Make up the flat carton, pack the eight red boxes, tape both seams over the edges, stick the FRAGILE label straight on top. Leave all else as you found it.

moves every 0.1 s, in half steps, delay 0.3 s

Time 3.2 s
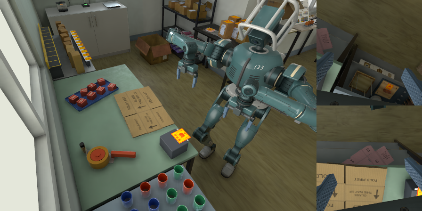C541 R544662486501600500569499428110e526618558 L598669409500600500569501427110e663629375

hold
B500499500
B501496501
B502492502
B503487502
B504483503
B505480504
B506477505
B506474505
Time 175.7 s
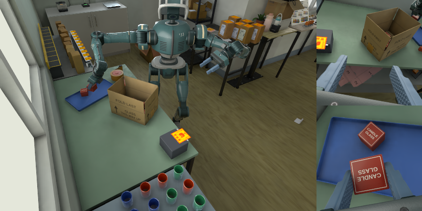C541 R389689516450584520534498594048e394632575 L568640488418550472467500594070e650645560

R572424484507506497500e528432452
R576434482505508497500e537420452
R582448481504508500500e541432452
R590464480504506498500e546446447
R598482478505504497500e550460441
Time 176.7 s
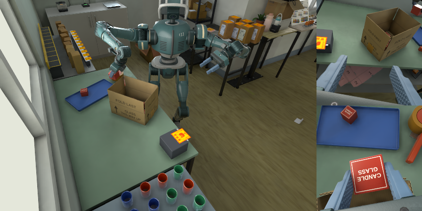C541 R433662507455583533542488590048e412608551 L568640488418550472467500594070e650645560

R514592498
R501604502e502538481
R497608504
R497608504
R496608502
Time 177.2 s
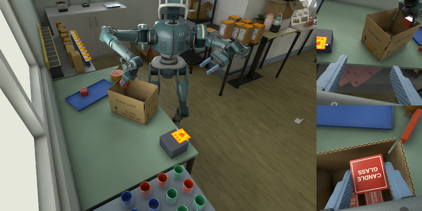C541 R446681505456583535544486589048e422613539 L568640488418550472467500594070e650645560

R496600502e509542482
R497580504500500500500e512536483
R498558501e503536492
R500532500
hold
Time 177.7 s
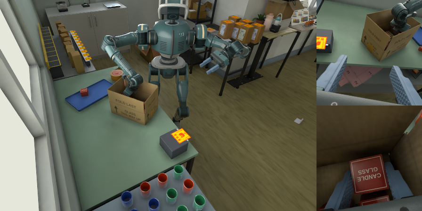C541 R445707506457583535544486589048e424624534 L568640488418550472467500594070e650645560

hold
hold
R500500500500500500500
hold
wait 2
R500500500500500500500
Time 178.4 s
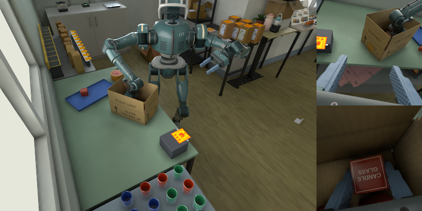C541 R445712506456583535544487589048e425629533 L568640489418550472467500594070e650645560

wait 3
R500500500500500500507
hold
hold
R502472499501500497500
R502428499
R503400496
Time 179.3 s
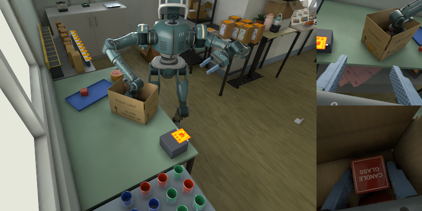C541 R445712506456583534544487589055e425629533 L568640488418550472467500594070e650645560

R503392496e491446519
R504390498
R504390498
R501394497
R498398496502502499511e504452518
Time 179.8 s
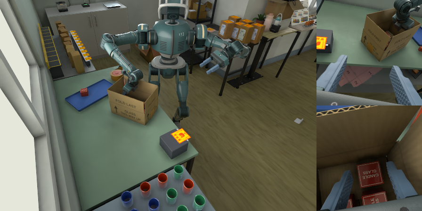C541 R446693505457583534544486589055e422620536 L568640488418550472467500594070e650645560

R481426502500506500500e497460521
R454462510499512503500e478484528
R428500516499516503500e462508536
R410526520499520503500e452522540
R405540523497522504500e452528543
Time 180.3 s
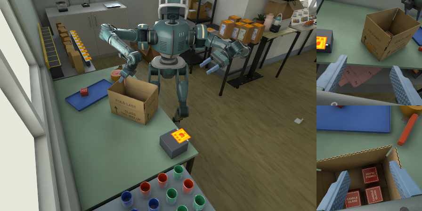C541 R445666505457583535545486588066e421608542 L568640488418550472467500594070e650645560

R403544523498524505500
R405542523498524505500
R405544523497526504500
R405546524497528504500
R409546523498528505500e480522527
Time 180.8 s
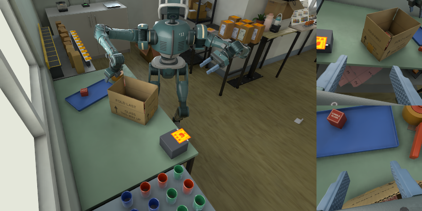C541 R419673510463583542564490576066e407615555 L568640488418550472467500594070e650645560

R411548522496530506500e482524524
R410548520495530504500e483534521
R409550523495530504500e486538513
R411550522496532506500e492536506
R410550520496532506500
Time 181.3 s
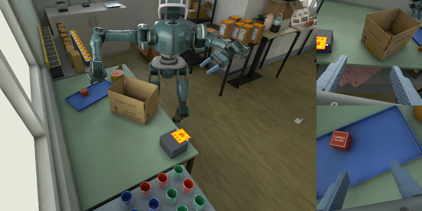C541 R393686516473583549583494556066e400624562 L568640488418550472467500594070e650645560

R410550520495530504500
R436534514497522504500
R474514506
hold
R501500497498500501500
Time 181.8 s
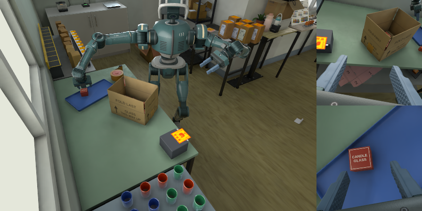C541 R369700522485584553596499529066e400632560 L568640488418550471467500594070e650645560

hold
hold
R498516514
R490540540e482518533
R486556542e485524529
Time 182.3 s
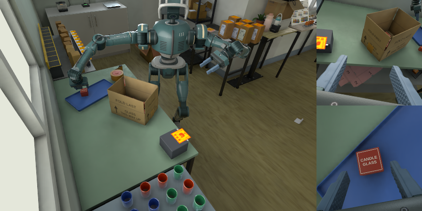C541 R367701522486584552596500527066e400632560 L568640488418550472467500594070e650645560

R494560520
R501542502
R502518499
hold
R500500500500500500480
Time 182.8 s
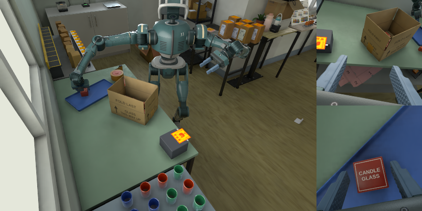C541 R365712529486584552596500527066e398636564 L568639489418550472467500594070e650645560

hold
hold
hold
hold
hold
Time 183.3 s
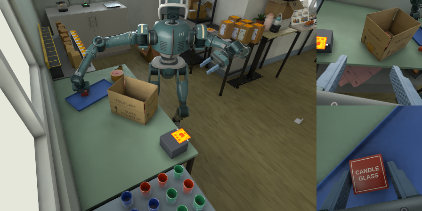C541 R365714528485584552596500527049e398637563 L568640488418550472467500594070e650645560

R502452499500498500497
R507410497500496500500
R529404486498490501500
R550418474499480503500
R563424464497474504500
R570430461497472504500
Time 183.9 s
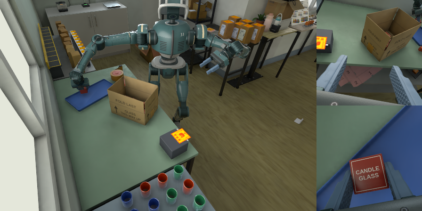C541 R367702528484584552596500529048e396633569 L568640489418550472467500594070e650645560

R574432461497470504500e506474489
R574432461497470504500e509468482
R574432461497472504500
R574434461500472504500e519462469
R577438457497470504500e525450464
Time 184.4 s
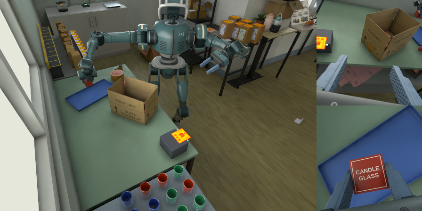C541 R385681518468585542585505553048e397626568 L568639488418550472467500594070e650645560

R579444456497472504500e531448461
R583458455497474504500
R587472455497476504500
R592486452498478501500
R598494450498478501500
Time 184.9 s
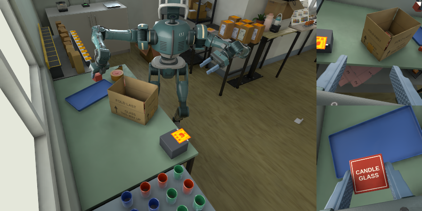C541 R404666508456584531569509572048e402617561 L568640488418550472467500594070e650645560

R596500451497478504500e557476442
R589510454497480504500e561466451
R563534466498486501500e548484460
R535564479500492500500e526512470
R511592490e508534479
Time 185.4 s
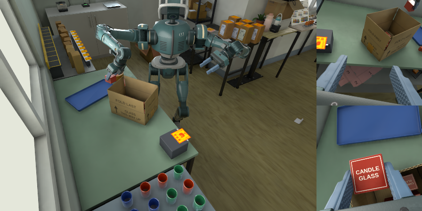C541 R430662495448583518551513585048e415610546 L568640488418550472467500594070e650645560

R500606496e498550481
R496608500
R494608501
R494606501
R496598500
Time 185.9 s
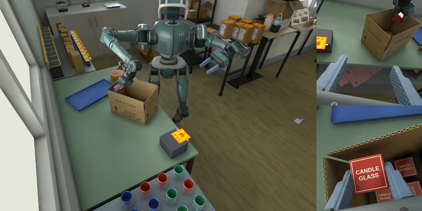C541 R439681490446583514544513589048e423614537 L568640488418550472467500594070e650645560

R498582501
R500560500e509522491
R500532500
hold
hold
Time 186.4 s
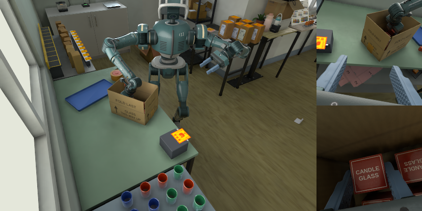C541 R438710490446583515545513588048e425629532 L568640488418550472467500594070e650645560

hold
R500502500
R500504500
hold
hold
R500500500
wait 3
R500500500500500500507
hold
hold
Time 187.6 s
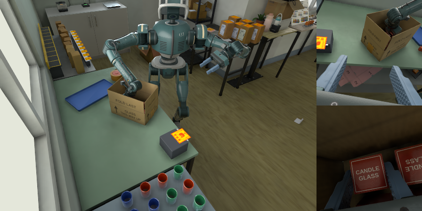C541 R438712490446583514545513589048e425629532 L568640488418550472467500594070e650645560

hold
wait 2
R502458499
R504414500
R504396500
R504396500500500500500e491448519
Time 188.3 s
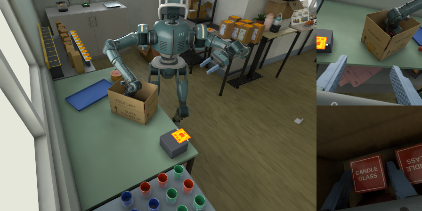C541 R438712490446583515545513589055e425629532 L568640488418550472467500594070e650645560

R504394500e495448518
R504394500500500500487e499452516
R504398500500502500500
R504404500499504498500
R508422498495514494500
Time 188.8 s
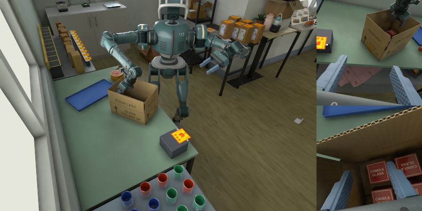C541 R439686490446583514544514589055e422617537 L568640488418550472467500594070e650645560

R511444495491524486500
R514458493491528485500e503484505
R516462492491530485500e509476505
R522466490490530483500e511474506
R523470487488530484500e509482505
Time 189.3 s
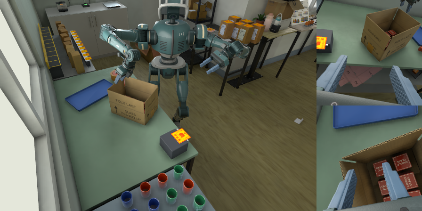C541 R441662490453587516554514583042e422609541 L568640488418550472467500594070e650645560

R525474486488530484500e505490502
R525478486488528484500
R515486491493518490500
hold
hold
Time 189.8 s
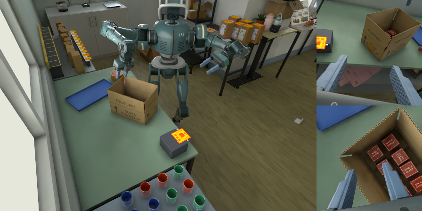C541 R448653487474595517579511561042e424603542 L568640488418550472467500594070e650645560

hold
hold
B502503494
B507508484
B512514473
B517520464
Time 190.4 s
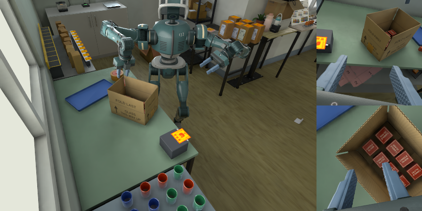C541 R449652486478596517582509556042e424603542 L568640488418550472467500594070e650645559

B521524455
B524528448
B527530442
B529532437
B530533435
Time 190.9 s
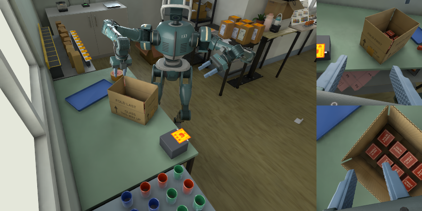C541 R444652488480596519588509547042e426603546 L563640477415550481478500598070e652645539

B530533436
B529532438
B527531441
B524528448
B521524455
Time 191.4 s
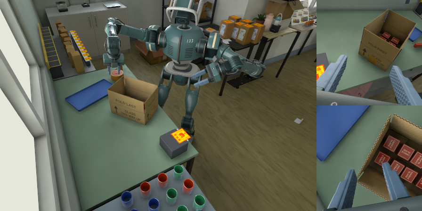C541 R434652495485596524597509522042e432603557 L546640454413550504504500600070e647645486

B517519463
B512514473
B507508483
B503503494
hold
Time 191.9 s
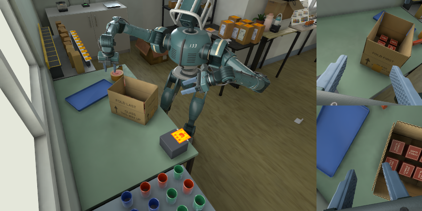C541 R428652500489596526599509506042e436603561 L532640441415550518520500598070e639645460

hold
hold
hold
L497500504497502499476
R498500501497504499500 L483502517492514497500
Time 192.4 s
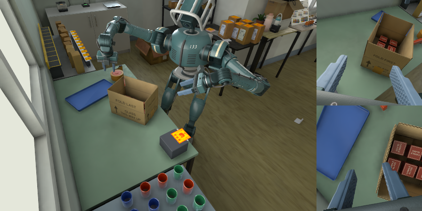C541 R427652502490596526600509503042e437603562 L529640439416550520523500597070e637645455

R498500501495508498500 L469504532484526494500
R496500500494510496500 L461504538479530492500
R497498499494510496500 L461504538479530492500
R499498498494510496500 L462502538481530493500
R501498497494510496500 L462502538479532492500
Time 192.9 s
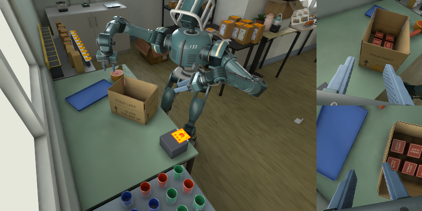C541 R427652502493597524600508498042e436604563 L523640445422556528539509592046e628645451

R501500497495510498500 L462500536479532492500
R501498497493510499500 L462498536480532494500
R503498496492510497500 L465498534480530494500
R504496494494510496500 L465498534479530492500
R504496494495510498500 L466500531479530492500
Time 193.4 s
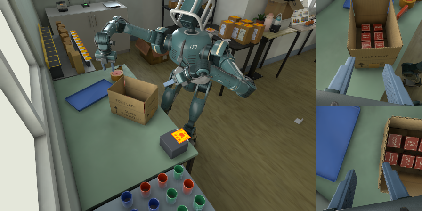C541 R427651501497598519599505489042e435604564 L514641454435566537563520576046e614642447

R504498494495510498500 L467500529480530494500
R505498496495510498500 L467498529480530494500
R506496493495510498500 L468500531479530492500
R506496493492510497500 L471502527477530493500
R506498493492510497500 L473502523478530495500
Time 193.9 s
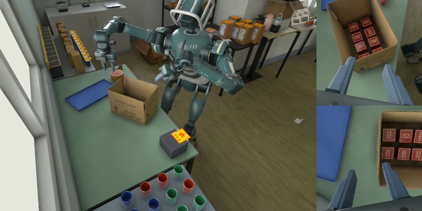C541 R428650499501599514598502479042e435605566 L504640462451578540583527549046e597636446

R505498496495510498500 L475502523480530494500
R506498493495512498500 L475506523479530492500
R506498493495512498500 L479506521477530493500
R505500496495510498500 L480508518477530493500
R505500496493510499500 L483512517477530493500
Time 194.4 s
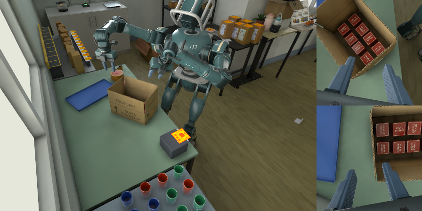C541 R430650498504600507595498469042e434605567 L496641469468588534594528517046e580629449

R502500495493510499500 L484516514477530493500
R502502495496510500500e502494508 L488516512480528494500e473480517
R503504496496510500500 L492520511479528492500
R501506497495510498500 L494522507477528493500
R499510498495508498500 L498528505477528493500e490478511
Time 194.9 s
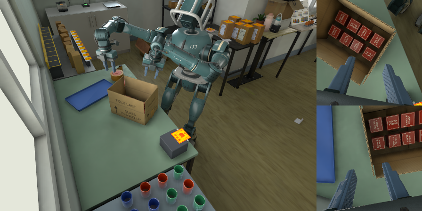C541 R431650496506600501591495459042e434605570 L491645474484597520596520481046e567623455

R499520498496504500500 L502540504481526493500e498486505
R500526500498502501500 L501548502485520496500e498504501
R500518500 L500534500492510497500
R500506500 L500512500497504499500
hold
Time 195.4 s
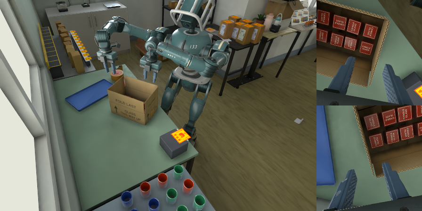C541 R431654496506600497588493454042e433607572 L490654475493600504589508455046e564620458

hold
R506540495500496500500 L507540492501496502500
R513578490500494500500 L515580484501494502500
R509588491e491526495 L511590486
R503578496e492522497 L503578496500498500500
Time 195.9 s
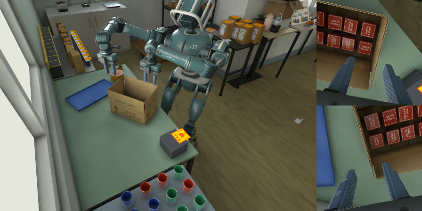C541 R431658495506600497589493455042e432608572 L491659475493600503589507454046e565622457

R504572500e493522499 L497570504
R509562496 L491560504
R520536491498500496500 L480536509503500505500
R528508485497500493500 L472508515505500511500
R534500482493500490500 L468496517508500516500
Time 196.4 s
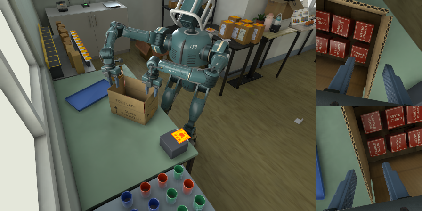C541 R434679494506600497589493456042e430615570 L492680473493600503590507456046e567634454

R535502481492498488500 L466498518513500523500
R538508482492498484500 L465502519515500528500
R542514480492500482500 L465510519514500531500
R540524481493500486500 L466518518515500533500
R536530483495500489500e500510487 L472524515517500532491e532544492
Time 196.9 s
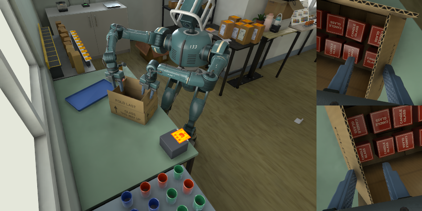C541 R442681490516598492588482457043e430618568 L484682477477597511587525458046e567639454

R531538486 L481528511517502532500
R522540490 L490530507514502531489
R513540494 L499534503513500523500
R509534496499500498540 L500534500509500515500
R513522494499500498540 L502524499
